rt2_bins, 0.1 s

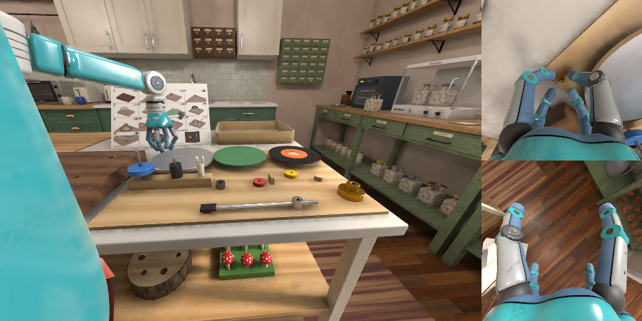R 437 -390 215, 47 -12 -87, -47 -87 -14, 126, tips 0 -73 123, 72 0 123, 0 72 123, -72 0 123. L 322 672 40, -1 -2 -100, 81 -59 0, 31, tips 0 22 123, 22 0 123, 0 -22 123, -23 0 123. Base. Head 47 23. Camera 140 67 229, 63 67 -39, 73 -69 0

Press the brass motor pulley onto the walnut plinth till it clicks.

0 128 128 128 128 128 128 0 128 128 128 128 128 128 128 128 128 128 128 128 128 128 124 128 128 128 208 128 128 128 128 128 128 128 129 128 129 128 128 128 128 128 128 128
